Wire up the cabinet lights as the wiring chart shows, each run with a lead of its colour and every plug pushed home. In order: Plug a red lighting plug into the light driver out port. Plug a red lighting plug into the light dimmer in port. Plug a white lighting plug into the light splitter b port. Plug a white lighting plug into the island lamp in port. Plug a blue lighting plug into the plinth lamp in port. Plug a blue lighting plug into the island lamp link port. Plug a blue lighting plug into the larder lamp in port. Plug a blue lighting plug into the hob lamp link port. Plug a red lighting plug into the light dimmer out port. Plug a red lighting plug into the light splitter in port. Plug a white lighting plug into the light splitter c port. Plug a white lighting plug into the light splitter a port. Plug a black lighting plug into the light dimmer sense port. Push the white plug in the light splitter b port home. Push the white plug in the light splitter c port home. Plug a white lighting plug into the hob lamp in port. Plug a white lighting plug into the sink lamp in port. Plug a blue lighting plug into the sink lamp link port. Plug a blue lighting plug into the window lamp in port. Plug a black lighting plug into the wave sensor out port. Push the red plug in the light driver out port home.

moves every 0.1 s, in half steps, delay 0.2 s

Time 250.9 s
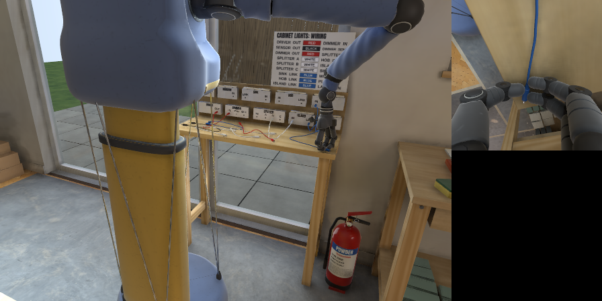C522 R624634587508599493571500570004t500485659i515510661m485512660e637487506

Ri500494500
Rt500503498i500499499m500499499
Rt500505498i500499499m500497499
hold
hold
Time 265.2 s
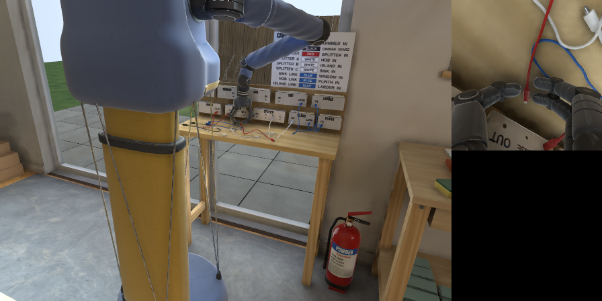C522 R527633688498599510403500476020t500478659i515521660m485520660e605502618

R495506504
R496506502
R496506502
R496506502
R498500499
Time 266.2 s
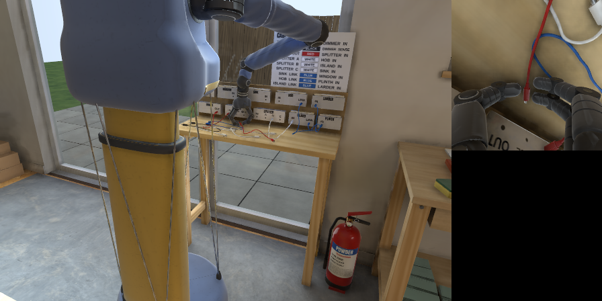C522 R526634690498599510403500476019t500478659i515520660m485520660e604503619

Rt500501500i500499501m500498500
Rt500505499i500495500m500495500
Rt500505500i500495500
Ri500495500m500495500
Rt500503500i500495500m500495500
Rt500503500i500495500m500495500
Rt500504500i500495500m500495500
Rt500504500i500495500m500499500
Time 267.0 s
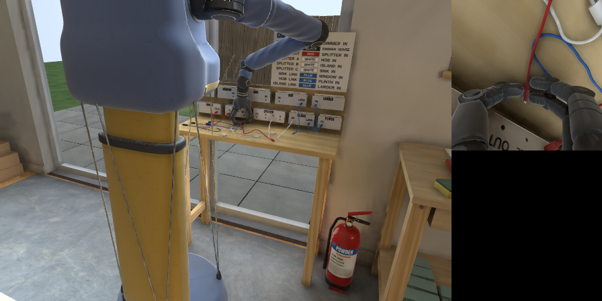C522 R527634690498599510403500476006t500484659i515513660m485513660e604503619

Rt500499499i500495500
Rt500501499i500499500m500498499
R498504499t500504497i500498498m500496498
hold
Rt500504498
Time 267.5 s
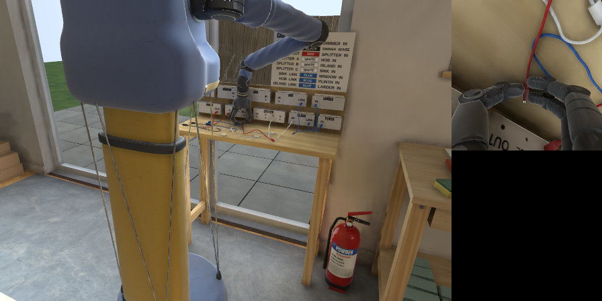C522 R527634690498599510403500476003t500485658i515510660m485512660e604503619

hold
hold
hold
hold
hold
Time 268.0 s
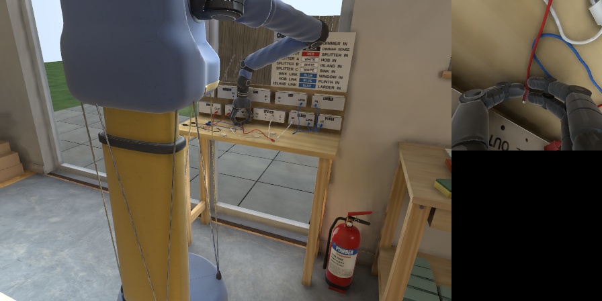C522 R527634690498599510403500476003t500486658i515510660m485512660e604503619

hold
R497494498
R497484498
R495472497
R494464494500502500500t500504498i500497499m500496498
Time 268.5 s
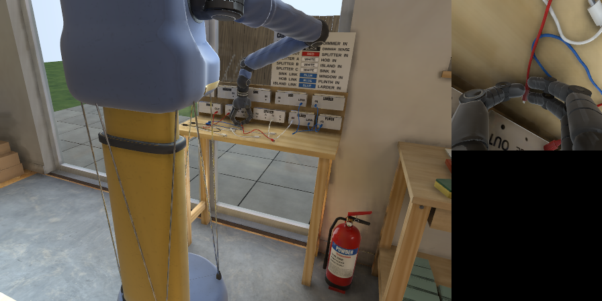C522 R526633689498599510403500476003t500485658i515510660m485512660e604502619

R493466491500508500500
R492474486500516500500t500505498m500495498
R489478480501524498500t500505497i500496498
R486478476501530498500t500506497
R487480483500534500500i500495498m500494497
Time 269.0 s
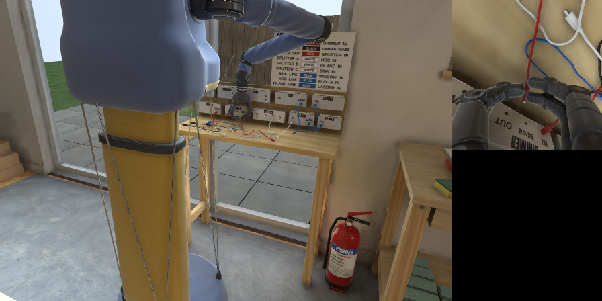C522 R525625686499599511401500487003t500486659i515510660m485512660e606499618

R492486493500536500500e497494505
R502492513500538500500t500507496i500495497m500493497
R508496526501534498500
R511504529501526498500t500509495i500494497m500492496
R507508527500520500500
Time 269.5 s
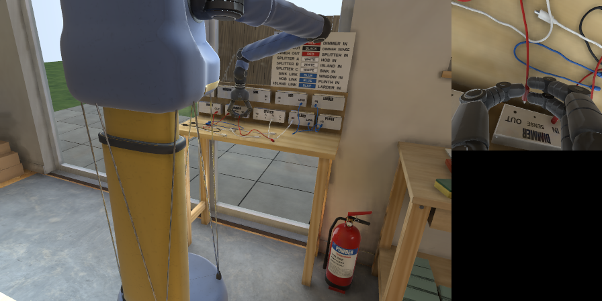C522 R525621687502599512402500519002t500486659i515510660m485511660e605499619

R506510522500516500500
R504510514501510498500t500510494i500493496m500491495
R502508508501506498500
R500504504
R499502502t500511493i500492495m500490494
